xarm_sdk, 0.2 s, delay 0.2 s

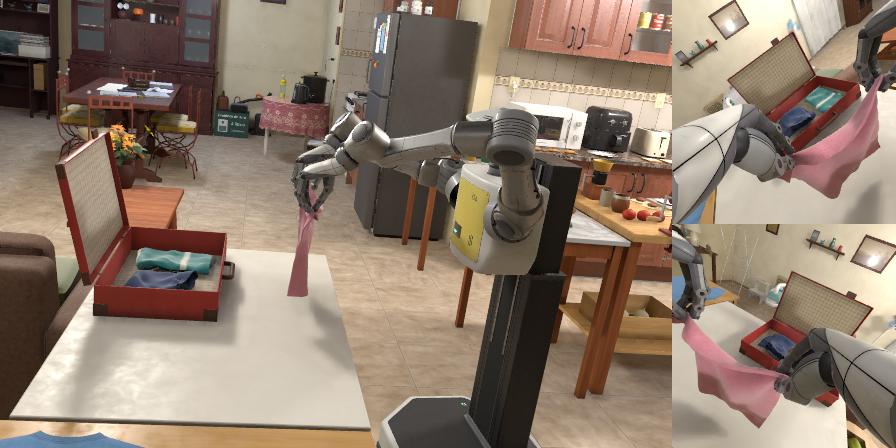R 623 -24 308, 6 27 -96, 99 7 8, 0, tips 18 46 133, 25 61 135, 7 61 135, -11 57 131. L 644 185 324, 5 -11 -99, -95 31 -8, 1, tips 17 -44 134, 25 -60 136, 7 -61 136, -11 -54 131. Base. Camera 942 1751 762, -22 -93 -29, -97 19 11
right.set_servo_cartesian([622.6, -24.2, 308.2, 175.1, -15.3, 95.0])
right.set_gripper_position(0)
right.move_thumb(18.0, 46.4, 132.6)
right.move_index(24.7, 61.4, 134.8)
right.move_middle(6.9, 60.8, 134.8)
right.move_ring(-10.9, 56.8, 131.3)
left.set_servo_cartesian([644.5, 185.1, 324.2, -175.3, -5.2, -108.4])
left.set_gripper_position(10)
left.move_thumb(17.4, -43.5, 133.6)
left.move_index(25.4, -60.3, 135.6)
left.move_middle(6.9, -61.5, 136.0)
left.move_ring(-11.1, -53.9, 131.2)
base.move(0.0, 0.0, 0.0)

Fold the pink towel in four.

right.set_servo_cartesian([624.3, -24.6, 323.2, 174.9, -12.1, 95.4])
right.move_thumb(18.9, 61.8, 125.6)
right.move_index(23.0, 50.5, 130.8)
right.move_middle(6.6, 55.8, 132.5)
left.set_servo_cartesian([644.9, 185.9, 322.2, -174.9, -5.8, -107.9])
left.set_gripper_position(0)
left.move_thumb(19.5, -62.6, 126.3)
left.move_index(22.9, -47.6, 130.7)
left.move_middle(6.0, -53.8, 132.7)
left.move_ring(-11.1, -53.8, 131.2)
